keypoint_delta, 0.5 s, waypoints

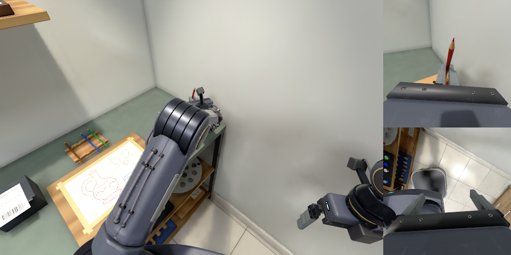R 319 462 127, 0 100 0, 98 0 -20, 110. L 3 502 689, -30 25 92, 95 0 31, 6. Base. Camera 627, 0 71 71, 100 0 0

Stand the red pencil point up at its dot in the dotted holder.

R500500500500500500500500500 L490470533503563472512563475 B500500500
